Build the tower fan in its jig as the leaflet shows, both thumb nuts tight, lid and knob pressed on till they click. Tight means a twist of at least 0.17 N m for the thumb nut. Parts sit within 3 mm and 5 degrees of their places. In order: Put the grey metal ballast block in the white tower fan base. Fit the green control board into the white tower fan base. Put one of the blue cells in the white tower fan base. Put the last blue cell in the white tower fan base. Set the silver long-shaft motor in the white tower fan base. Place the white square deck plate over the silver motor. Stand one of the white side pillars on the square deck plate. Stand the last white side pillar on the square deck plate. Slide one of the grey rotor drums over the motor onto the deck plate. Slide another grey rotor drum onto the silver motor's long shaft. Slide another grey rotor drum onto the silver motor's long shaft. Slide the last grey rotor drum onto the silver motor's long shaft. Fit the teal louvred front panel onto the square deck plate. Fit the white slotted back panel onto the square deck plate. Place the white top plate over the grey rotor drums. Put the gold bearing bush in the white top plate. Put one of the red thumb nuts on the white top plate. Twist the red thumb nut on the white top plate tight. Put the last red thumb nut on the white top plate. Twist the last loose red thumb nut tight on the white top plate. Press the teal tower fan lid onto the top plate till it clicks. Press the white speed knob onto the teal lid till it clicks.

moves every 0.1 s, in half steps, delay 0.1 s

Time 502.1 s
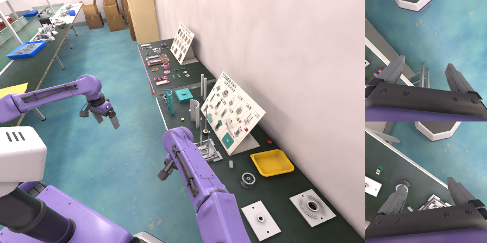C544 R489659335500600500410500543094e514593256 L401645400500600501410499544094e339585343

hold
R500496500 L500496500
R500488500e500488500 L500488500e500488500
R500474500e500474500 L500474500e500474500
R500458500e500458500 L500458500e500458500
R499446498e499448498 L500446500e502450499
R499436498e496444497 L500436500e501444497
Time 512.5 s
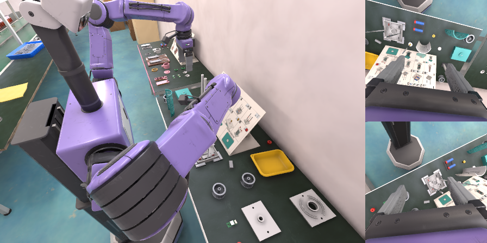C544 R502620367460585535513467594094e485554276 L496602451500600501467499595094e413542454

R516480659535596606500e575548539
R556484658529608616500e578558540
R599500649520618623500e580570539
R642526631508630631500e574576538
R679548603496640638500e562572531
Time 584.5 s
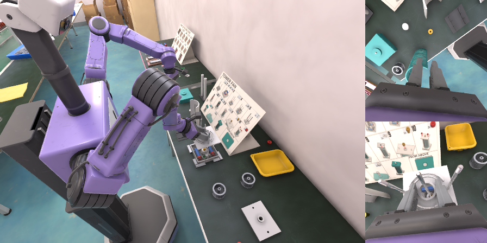C544 R518671396570568522530500405041e481564338 L475652471501600501446501416021e398562475

R499598498e556592516
R499594498e554594508
R499586498e540586511
R499564498e527564508
R499546498
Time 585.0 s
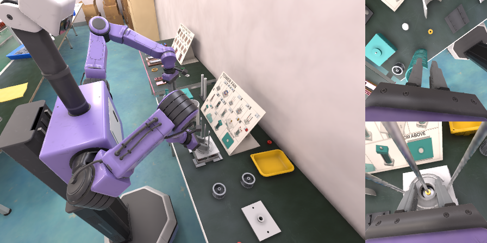C544 R518690395570568522530500405041e491582340 L475652471500600501446501416021e398562475

hold
R498510501
hold
hold
R500500500500500500515 L514512518498494492517
R496498497500500500507 L528526540496488484500
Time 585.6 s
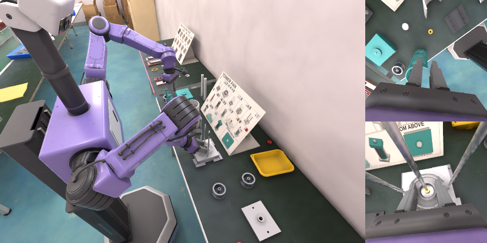C544 R518693396570568522530500405041e492584341 L475652471500600501446501416021e398562475

R481482494 L546542566492480472500
R465466489 L557550583491474466500
R447456485 L564556591491472462500
R439458478 L566556594490470460500
R444464462497496506500 L566556594490470460500
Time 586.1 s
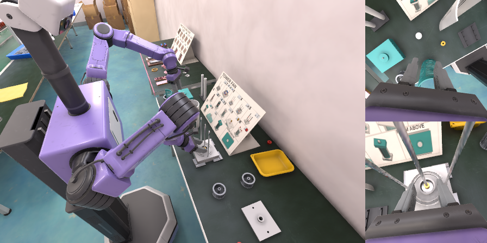C544 R512688394570568522530500405048e490579340 L485661485521598496460505409038e397574483

R461470444491490514500e502450452 L567556596490470460500
R489482424487484523500e519450415 L567554596492470459500
R513492409482480530500e528452386 L567554596492470459500
R527500397480478535500e529458367 L567552596492470459500
R531502396479474538500e518460366 L566552599492470459500
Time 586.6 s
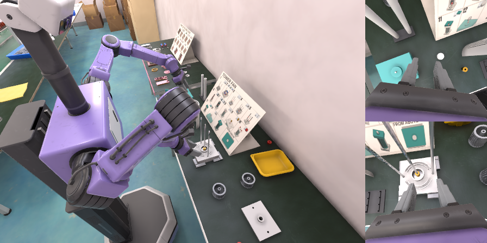C544 R507683380559578522539497408048e493569323 L499673504547588496482506402038e400590489

R532502393482474539500e501458377 L564552600492470459500
R530500394482474539500e483454400 L561550599492470459500
R532498390483474536500 L551542584493474465500
R533498387483472532500 L540532567494478472500
R540496386488472524500 L524518542497486481500
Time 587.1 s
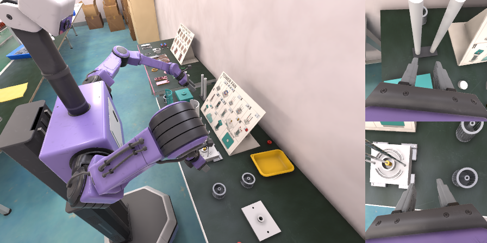C544 R513684358531593519556498417048e491560303 L511683523569573502502501400038e407605490

R544494386492472515500 L511508521
R550492385496472509500
R551492378497470504500
R550494372496468502500
R550496367498466501500
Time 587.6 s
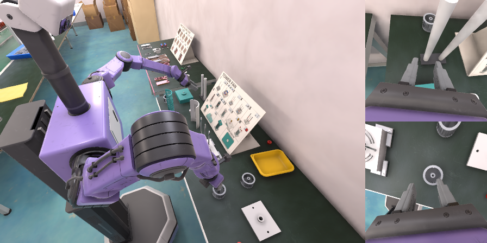C544 R522682337519596519570500429048e487558289 L513685528573568505507500400038e408608490

R543496380498470501500
R536498402498474501500
R525498432498482501500
R516500462497488499500
hold
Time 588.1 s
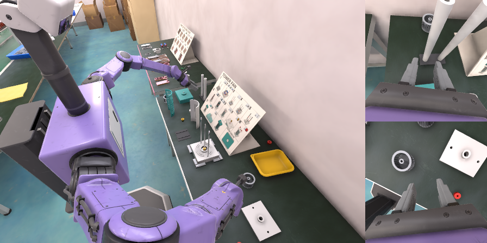C544 R530682313514596522583501445048e480570258 L513685527573568505507500400038e408608490

R502500495
hold
hold
L518506500
L536514499
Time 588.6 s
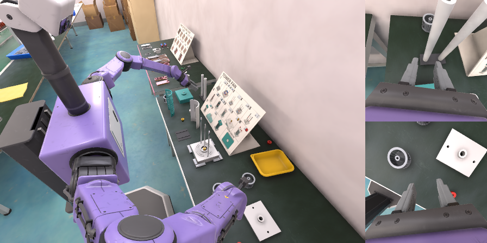C544 R531682311514597522584500446048e480570258 L514685527573568505507500400038e408608490

L552522500e552536486
L555524501e551538482
L547522503e547538482
L535516502
hold
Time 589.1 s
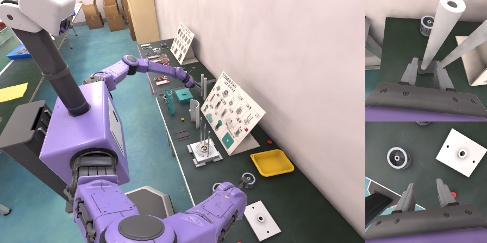C544 R531682311514597522584500446048e480570258 L523689527573568505507500400038e417614487

hold
hold
hold
L500500500500500500462
hold
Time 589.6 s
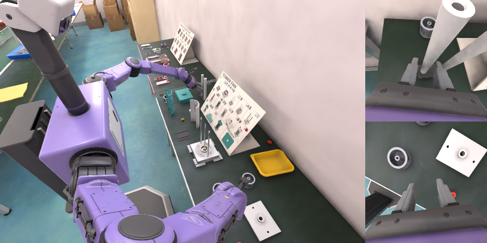C544 R531682311514597522584500446048e480570258 L525690527573568505507500400033e420616486

hold
hold
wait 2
L500476500
L499450498
L490420498500500504500
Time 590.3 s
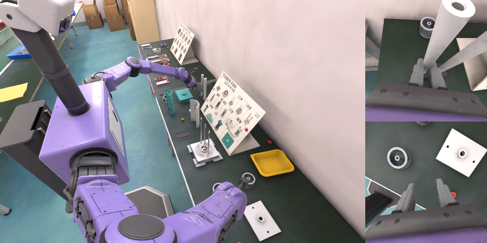C544 R531682312514597522584500446048e480570258 L525688527573568505507500400017e420616486

L476406492499500507500
L452398487499500516500
L430396478498500522500
L414396475497500529500
L407396474496500531500
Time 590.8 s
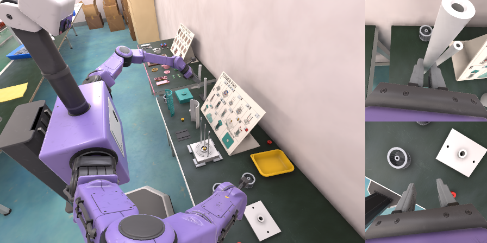C544 R531682311514597522584500446048e480570258 L515666525566575505507501400017e407598489

L407396474497500533500
L408394476497502533500
L409394473497502533500e437466492
L407392474496502531500e445468490
Re500496504 L407392474496500531500e452478491
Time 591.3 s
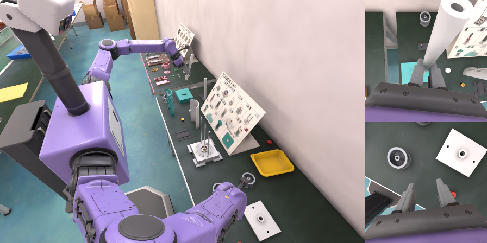C544 R531682312514597522584500446048e480570258 L496644520548588504507501400017e391590489

L408392472496500531500e461492495
L411396461497500533500e468510499
L416404445498502530500e473518501
L435426415497502524500e479526502
L453450389498502517500e481532503
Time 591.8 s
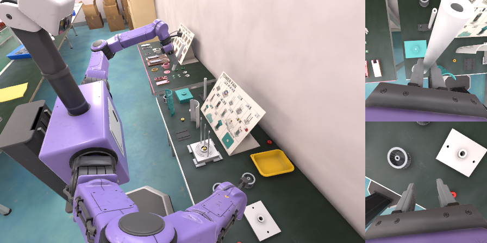C544 R531682312514597521584500446048e480569258 L480625512531595503506501400017e385591488

L474474369e488532504
L485490361
L492498360
L492500357
L494500356
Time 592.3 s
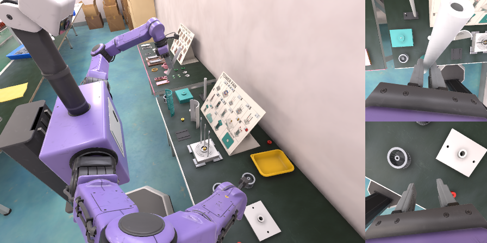C544 R531682312514597521584500446048e480569258 L475621483526597502506501400017e382596489

L493500354
L494500356498502501500
L494500356
L494500356
L494500356
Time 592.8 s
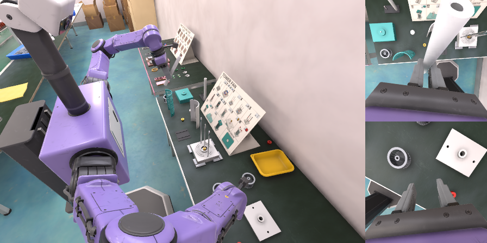C544 R531682311514597521584500446048e480569258 L474621456526597502506501400017e385590488

L494500356
L496500355
L496500355498502501500
L495502353e586432461
L498502354497502499500
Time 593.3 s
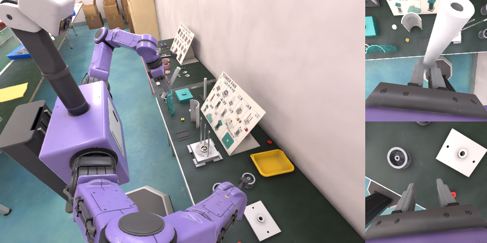C544 R531682311514597521584500446048e480569258 L473620424526597503506501400017e400572482

L506504357498502496500
L534508367498502488500e592436431
L564514382500502478500e591444425
L599520405498502467500
L622522427498502458500
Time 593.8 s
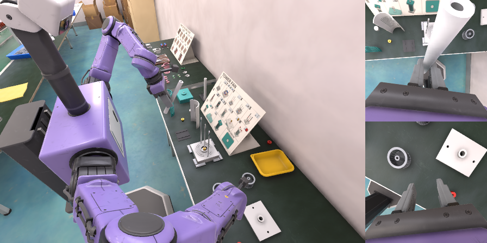C544 R531682311514597522584500446048e480569258 L482623398535593503505502400017e420560468

L636524444498502454500
L641524450499502451500
L640524453501502450500
L635524451502502452500
L610532460502502461500
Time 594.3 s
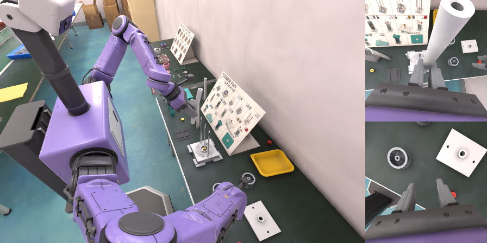C544 R531682311514597521584500446048e480569258 L510627387564577503505500400017e436559455

L577542471501502472500
L542534485501502484500
L517520493
L505506497
hold
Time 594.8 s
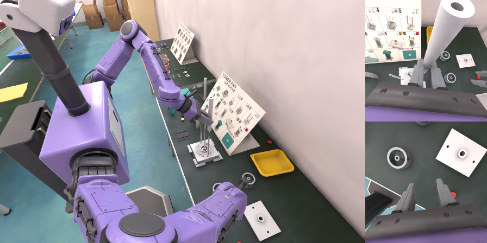C544 R531682312514597522584500446048e480569258 L520633384573568503504501400017e443562449

hold
hold
L498508501
L498516501
L497522499
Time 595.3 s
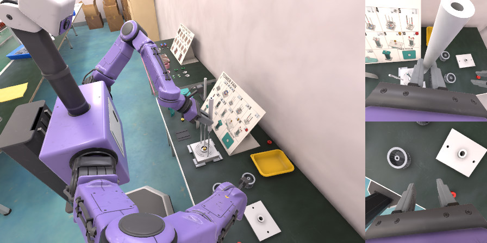C544 R531682311514597522584500446048e480569258 L520634384573568503504501400017e444563449

L499518498499500498500
L500512500
hold
hold
L498500501
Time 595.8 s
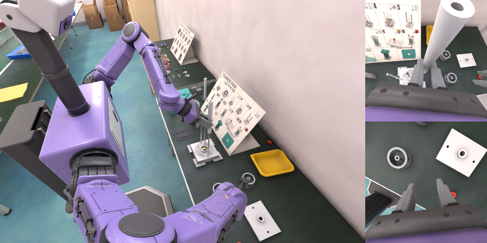C544 R531682311514597522584500446048e480569258 L520637383573568503504500400017e445564449

hold
hold
L500524500
L500550500
L500578500
L500588500
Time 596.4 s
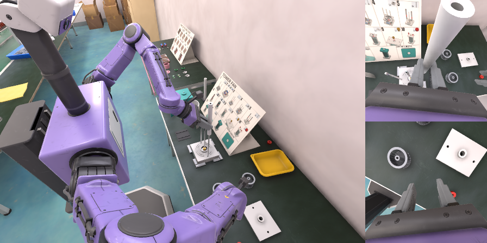C544 R531682311514597522584500446048e480569258 L520641383573568503504500400017e446565449

L498594501
L498594501
L498596501
L500596500
L500594500e535554477
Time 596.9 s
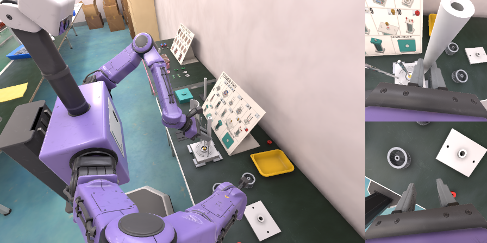C544 R531682311514597522584500446048e480569258 L520663383573568503504500400017e455576445

L500594500e532552479
L498588501
L498582501
L498562501
L498544501
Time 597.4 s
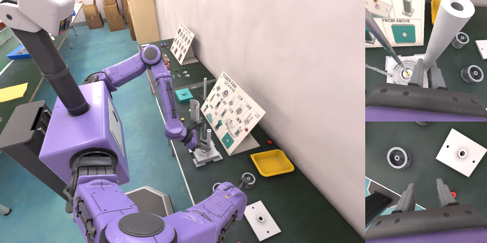C544 R531682311514597522584500446048e480569258 L520681383573568503504500400017e461587441

L498522501
hold
hold
hold
L500500500
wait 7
L500500500500500500515
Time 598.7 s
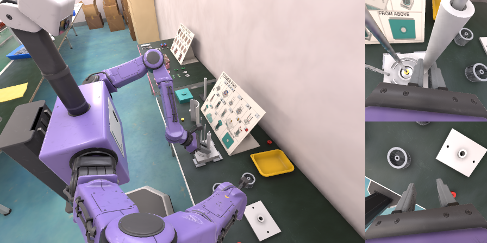C544 R531682311514597522584500446048e480569258 L520684383573568503504500400017e462589441

L500500500500500500512
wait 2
L496498500
L475490500
L452482498
L436472498
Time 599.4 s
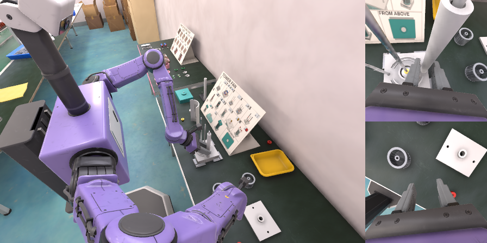C544 R531682311514597522584500446048e480569258 L518683383573568503504500400029e461588441

L428464502499498503500
L429454519498496510500
L428448543497492520500
L433446569496488531500
L435446586495486541500
